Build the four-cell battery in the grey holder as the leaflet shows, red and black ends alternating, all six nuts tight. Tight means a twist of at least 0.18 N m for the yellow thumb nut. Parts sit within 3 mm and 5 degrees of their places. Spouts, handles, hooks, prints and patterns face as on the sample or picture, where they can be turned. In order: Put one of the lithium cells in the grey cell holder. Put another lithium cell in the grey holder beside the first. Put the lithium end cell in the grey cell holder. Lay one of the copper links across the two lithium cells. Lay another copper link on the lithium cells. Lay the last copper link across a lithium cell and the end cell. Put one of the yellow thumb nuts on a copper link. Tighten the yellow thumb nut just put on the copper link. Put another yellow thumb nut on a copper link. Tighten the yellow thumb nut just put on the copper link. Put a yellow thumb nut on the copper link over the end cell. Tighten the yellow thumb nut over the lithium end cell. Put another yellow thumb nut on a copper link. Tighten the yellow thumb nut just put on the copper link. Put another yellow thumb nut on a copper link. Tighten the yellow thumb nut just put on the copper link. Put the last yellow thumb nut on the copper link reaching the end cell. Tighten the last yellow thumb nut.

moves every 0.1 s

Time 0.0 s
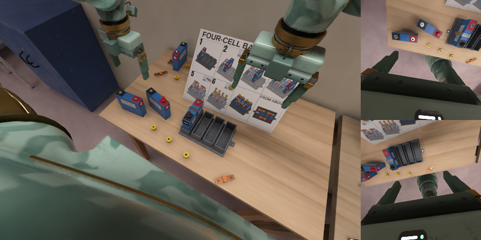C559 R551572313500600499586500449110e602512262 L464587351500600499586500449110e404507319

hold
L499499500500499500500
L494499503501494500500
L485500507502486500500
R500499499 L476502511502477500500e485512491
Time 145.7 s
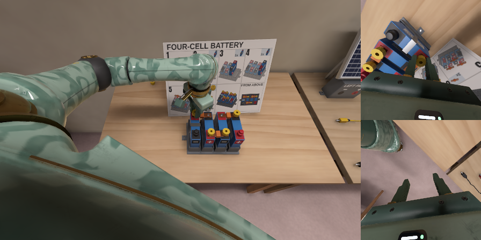C559 R624607267500600500557500582060e634542196 L518626336500600500457500590023e446572332

L500500500500556500500
L500500500500556500500
L500500500500553500500
L500499500500533500500
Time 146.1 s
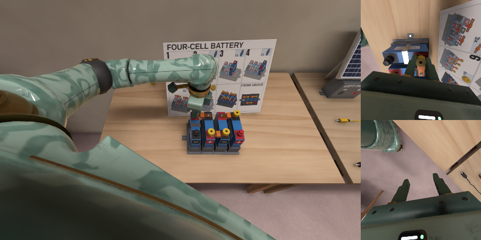C559 R624607267500600500557500582060e634542196 L518626336500600500532500595023e446574331

L499499500500512500500
hold
hold
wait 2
L500499500500499500511
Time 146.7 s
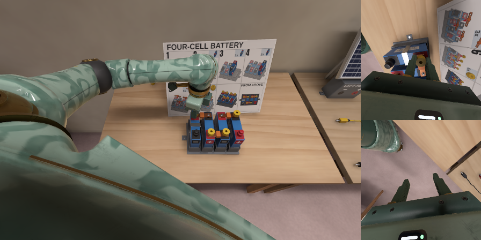C559 R624607267500600500557500582060e634542196 L518626336500600500537500593023e446574331

L500499500500494500500
L500500499500476500500
L499500499500456500500e500500500
L500499500500446500500
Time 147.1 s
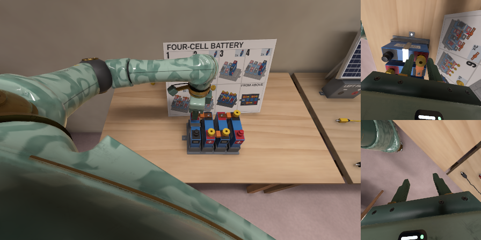C559 R624607267500600500557500582060e634542196 L518626336500600500502500600034e446573331

L500500500500445500500
L500500500500444500500
L500499500500445500500
L500499499500445500500
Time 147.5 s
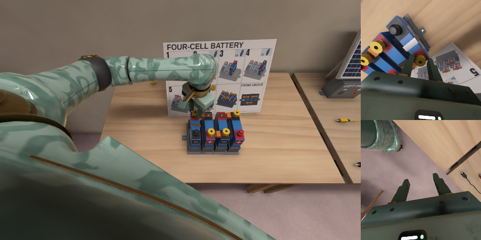C559 R624607267500600500557500582060e634542196 L518626336500600500428500569034e446571332

L500500499500445500500
L499500500500444500500
L499499500500445500500
L500499500500445501500
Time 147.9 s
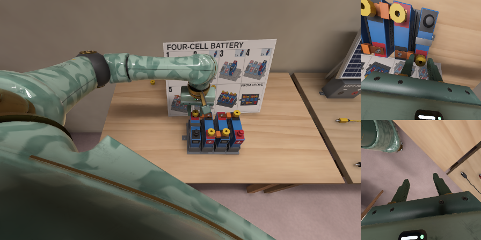C559 R624607267500600500557500582060e634542196 L518626336501600500400501494034e445569333

L500499500500445501500
L500500499500444500500e500499501
L500500500500444500500
L499500500500445500500
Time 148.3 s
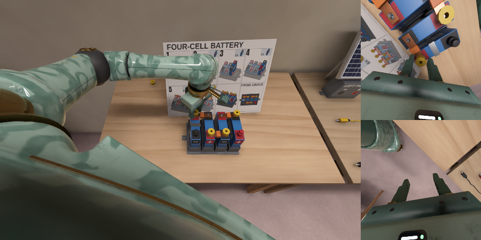C558 R624607267500600500557500582060e634542196 L518626336500600500437500423034e446568334

L500499500500445500500
L500499499500445500500
L500499500500445500500
L499499500500445500500
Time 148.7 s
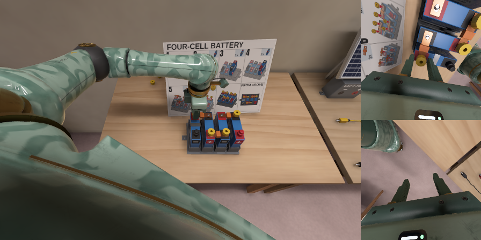C558 R624607267500600500557500582060e634542196 L518626336500600500514500401034e446566335

L500500500500445500500
L500500499500445500500
L500499500500444500500e500498500
L500499500500445500500
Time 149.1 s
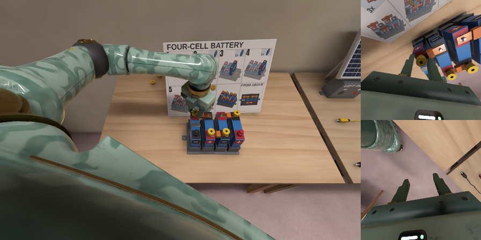C559 R624607267500600500557500582060e634542196 L518626336500600500582500443034e446564336

L500500499500448500500
L500500499500464500500
L500500500500483500466
hold
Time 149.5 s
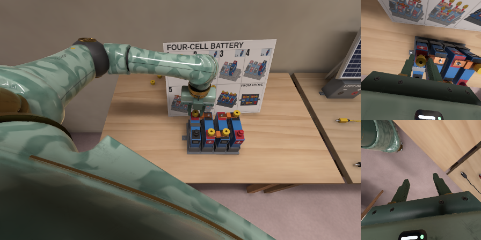C559 R624607267500600500557500582060e634542196 L518626336500600500600500494025e446563336

L499499500500504500500
L499499500500524500500
L499499500500544500500
L499499500500554500500
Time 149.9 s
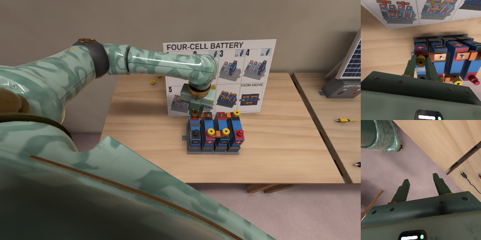C559 R624607267500600500557500582060e634542196 L518626336500600500592500462024e446564336

L499499500500556500500
L499499500500556500500
L499499500500556500500e499507497
L499499500500557500500
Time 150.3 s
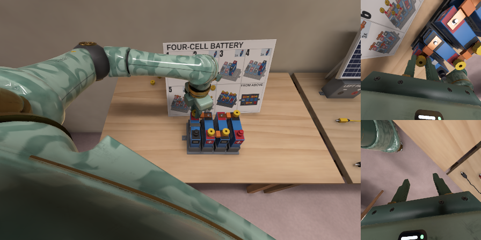C558 R624607267500600500557500582060e634542196 L518626336500600500534500406024e446566335

L498499500500557500500
L498499500500557500500
L498499500500556500500
L498499500500556500500
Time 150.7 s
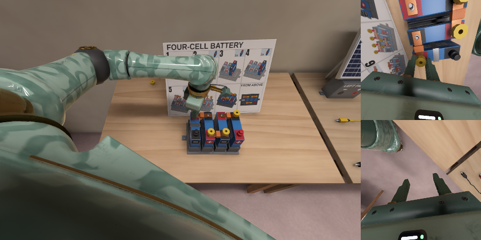C558 R624607267500600500557500582060e634542196 L518626336501600500452500412024e446568334

L498499501500556501500
L498499501500556501500e500506498
L499499501500556500500
L499499501500556501500
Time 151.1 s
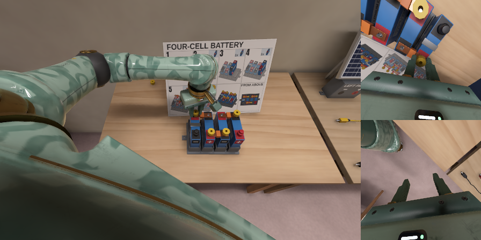C558 R624607266500600500557500582060e634542196 L518626336501600500403501476024e445569333

L499499501500556501500
L499499501500557500500
L499499501500556500500
L499499501500556501500
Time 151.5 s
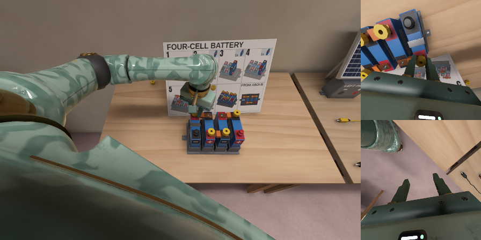C558 R624606267500600500557500582060e634542196 L518626336501600500418501557024e445571332

L499499501500556500500e501506496
L500499501500556500500
L500499500500556500500
L500499500500556500500
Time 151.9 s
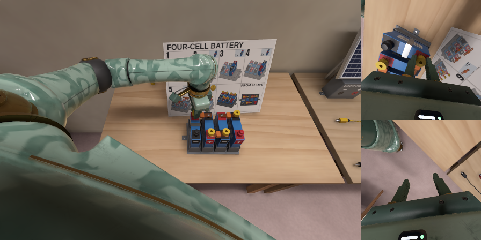C558 R624607267500600500557500582060e634542196 L518626336500600500487500599024e446573331

L500499500500553500500
L500499500500532500500
L500499500500512500500
hold
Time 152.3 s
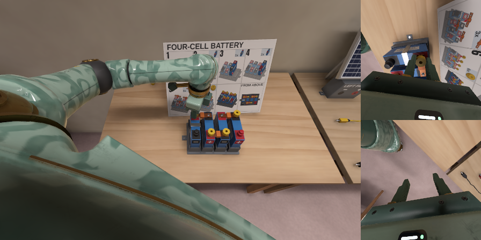C558 R624607267500600500557500582060e634542196 L518626336500600500536500593024e446574331

hold
L500499500500499500510
L500499500500494500500
L500499499500476500500
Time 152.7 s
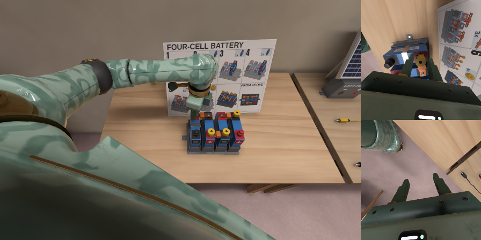C558 R624607267500600500557500582060e634542196 L518626336500600500533500594034e446574331

L499500499500456500500
L499499500500447500500e500498501
L500499500500446500500
L500500499500446500500
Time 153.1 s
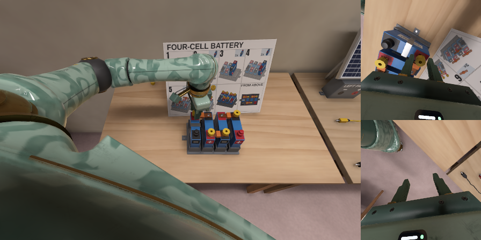C559 R624607267500600500557500582060e634542196 L518626336500600500463501593034e446573331

L500500500500445500500
L500499500500445500500
L500499500500445501500
L500499500500446501500
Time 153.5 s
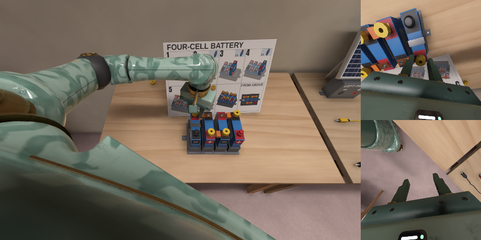C558 R624607267500600500557500582060e634542196 L518626336500600500407500537034e446570333

L500500499500446500500
L499500499500445500500
L499499500500448500500e500499501
L500499500500465500500
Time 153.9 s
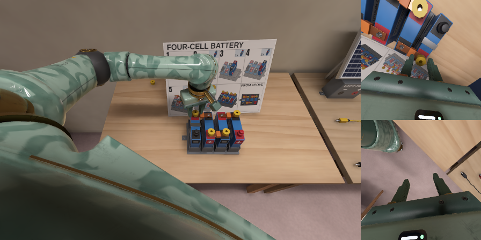C558 R624607267500600500557500582060e634542196 L518626336500600500409500459034e446569334

L500500500500483500466
hold
L500500500500503500500
L500500500500519500500
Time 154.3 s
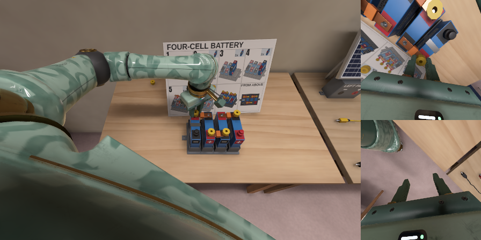C558 R624607267500600500557500582060e634542196 L518626336500600500415500447024e446569334

L500500499500535500500
L499500499500543500500
L499500499500544500500
L499500499500545500500
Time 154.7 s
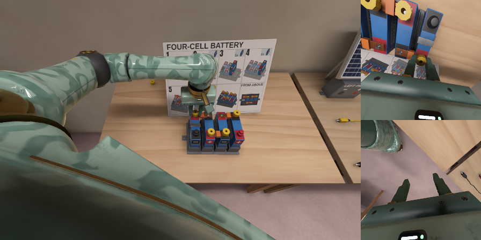C559 R624607266500600500557500582060e634542196 L518626336500600500400500503024e446570333

R499499499 L499500499500545500500
L499500499500545500500
L499500499500544500500
L499500499500540500500e500506496
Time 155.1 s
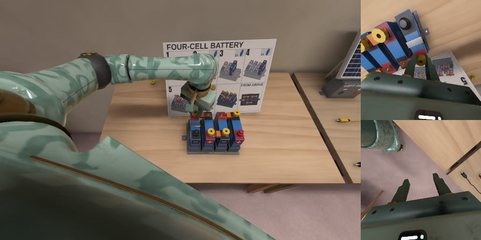C559 R623607266500600500557500582060e634542195 L518626336500600500423500564024e446571332

L499500499500537500500
L498500499500536500500
L499499500500498500500
hold
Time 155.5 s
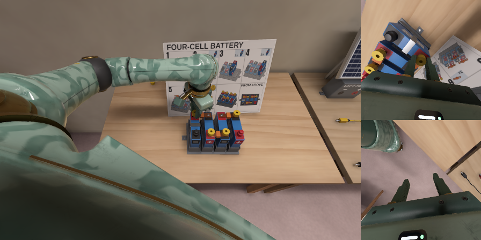C559 R624607266500600500557500582060e634542196 L518626336500600500447500585024e446572332

hold
hold
hold
L499499500500499500510
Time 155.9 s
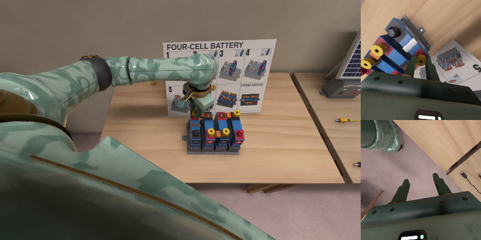C559 R624607266500600500557500582060e634542196 L518626336500600500442500581030e446572332

hold
hold
L499492500500498500500
L498481501500496500500
